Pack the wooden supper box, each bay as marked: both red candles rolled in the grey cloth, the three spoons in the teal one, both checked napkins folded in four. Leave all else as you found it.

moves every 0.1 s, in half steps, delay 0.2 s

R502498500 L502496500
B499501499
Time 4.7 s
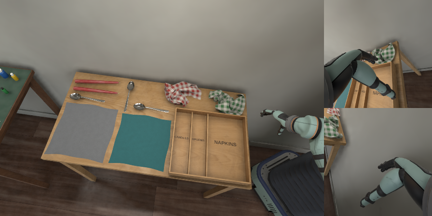C561 R702683381500600500456500590081t513490603i518589604m503590605e778673362 L625697344500600500544500410080t513510603i518411604m503411605e656661253

B495505496
B489510492
B484515488
B479519484
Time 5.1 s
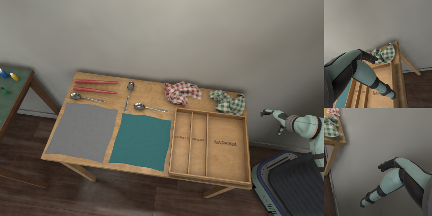C561 R702683380500600500456500590081t513490603i518589604m503590605e778673361 L624697344500600500544500410080t513510603i518411604m503411605e655661253

B474524481
B469528478
B466532474
B462536471
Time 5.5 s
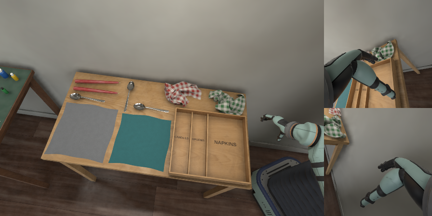C561 R701683366500600500462500593081t513490603i518589604m503590605e776673342 L622697335500600500538500408080t513510603i518411604m503411605e646661242

B459539469
B456542467
L500498496 B453545465
B451547463
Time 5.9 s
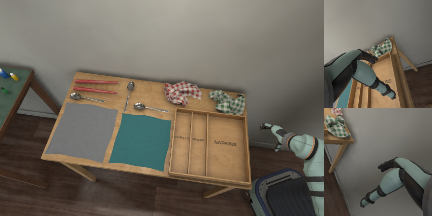C561 R699683348500600500471500596081t513490603i518589604m503590605e771673316 L617697324500600500529500404080t513510603i518411604m503411605e633661229

B450548462
B450548461
B450549461
B449549461
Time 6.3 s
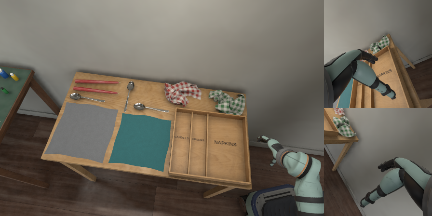C561 R694683324500600500482500598081t513490603i518589604m503590605e762673285 L610697310500600500518500402080t513510603i518411604m503411605e614661214

B447548464
B447546467
B452545465
B454545463
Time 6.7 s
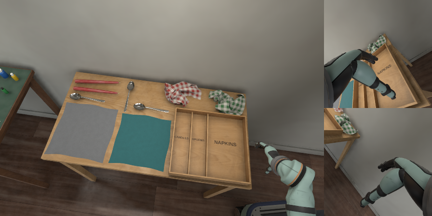C561 R689683306499600499494501600081t513490603i518589604m503590605e746674253 L603696302499600499506499400080t513510603i518411604m503411605e594659197

B458541466
B463536470
B467532474
R518508504 B471528477
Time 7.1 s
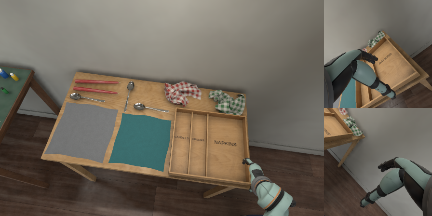C561 R675681282500600500505500600081t513490603i518589604m503590605e735676223 L590696287501600500496500400080t513510603i518411604m503411605e576659184

B476524480
B480520484
B483516488
B488512491
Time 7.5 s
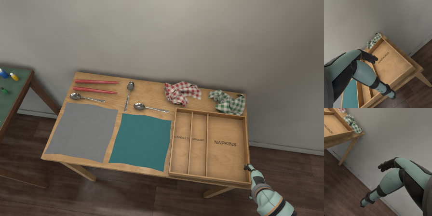C561 R671682273500600500511500599081t513490603i518589604m503590605e724675210 L586696283500600500490500401080t513510603i518411604m503411605e563659180

B494506495
B498502499
B500503500
R500506496 B501508500
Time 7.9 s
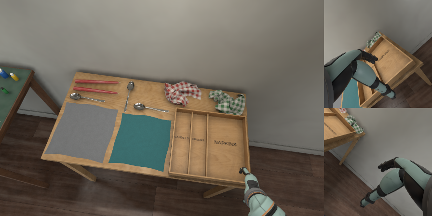C561 R669682269500600500513500599081t513490603i518589604m503590605e721676205 L584696281500600500488500401080t513510603i518411604m503411605e560659179

L491508493 B502512500
B502517500
B502522500
R495506491 B502526500
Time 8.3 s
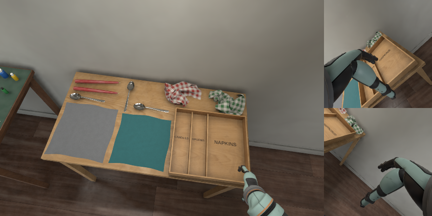C561 R664682271499600500513500599081t513490603i518589604m503590605e716676206 L580696282500600500488500401080t513510603i518411604m503411605e554659180

B502529500
L500506496 B503533500
B504538500
B504542500
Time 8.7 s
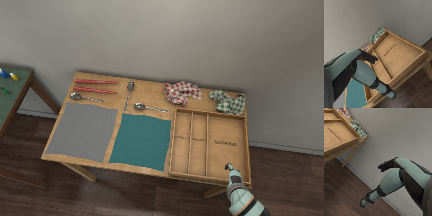C561 R651682273499600500513500599081t513490603i518589604m503590605e703676209 L567696285500600500488500401080t513510603i518411604m503411605e542659183

B503545500
B504548500
B505551500
B504554500
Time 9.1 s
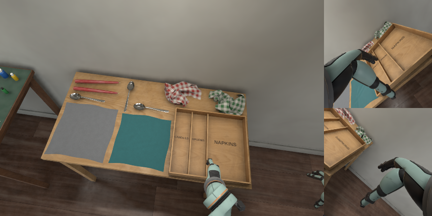C561 R632682277499600500513500599081t513490603i518589604m503590605e683676213 L547696289500600500488500401080t513510603i518411604m503411605e522659187

B504557500
B505559500
B506562500
B505564500
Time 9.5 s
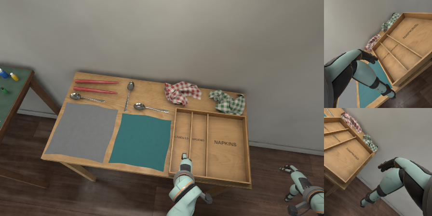C561 R607682282499600500513500599081t513490603i518589604m503590605e659676218 L522696294500600500488500401080t513510603i518411604m503411605e498659192

B505566499
B506567499
R532508519 B506567500
L527500512 B506568500
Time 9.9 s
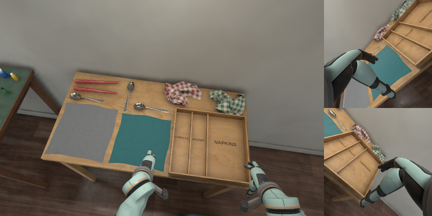C561 R575681286501600501512499599081t513490603i518589604m503590605e634675226 L490697298501600501488501401080t513510603i518411604m503411605e470661203

R512502503 B506569500
B506569501
B505569500
B505569500
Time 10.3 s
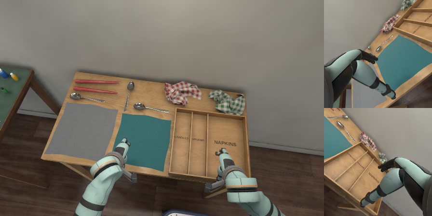C561 R554682295499600499512501599081t513490603i518589604m503590605e613675231 L469696307500600500488500401080t513510603i518411604m503411605e448661209

B505568500
L512502499 B505567500
R509502507 B505565500
B506564500
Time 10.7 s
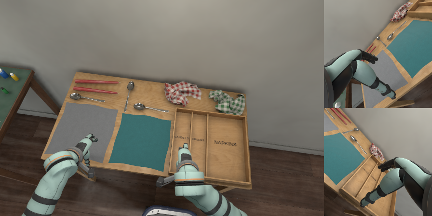C561 R521682298500600500512500599081t513490603i518589604m503590605e581675237 L437697310500600501488501401080t513510603i518411604m503411605e417661214

B506562500
B506561499
B506559499
L505492492 B505556500
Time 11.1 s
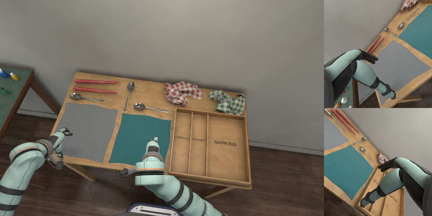C561 R490683307501600500512500599081t513490603i518589604m503590605e544673249 L406698319500600499488500401080t513510603i518411604m503411605e382661226

B504553500
B504550500
B504546500
B504543500
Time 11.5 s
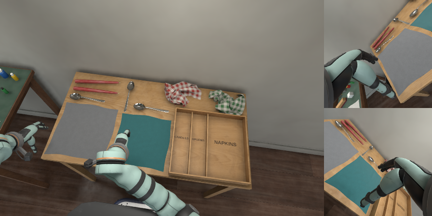C561 R470682311500600500512500599081t513490603i518589604m503590605e526674252 L385697322500600500488500401080t513510603i518411604m503411605e364661229

B504540500
B503537500
B503532500
B502528500
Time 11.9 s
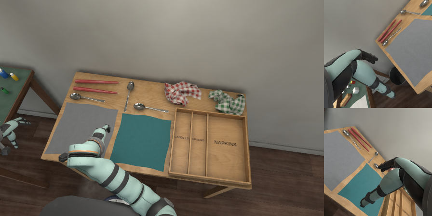C561 R449683316500600500512500599081t513490603i518589604m503590605e503673257 L364697328500600500488500401080t513510603i518411604m503411605e341661234

B502524500
B502519500
B501514500
B501511500
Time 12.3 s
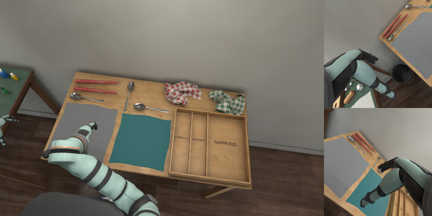C561 R440682317500600500512500599081t513490603i518589604m503590605e494673259 L355697329500600500488500401080t513510603i518411604m503411605e332661236

B501507500
hold
hold
hold
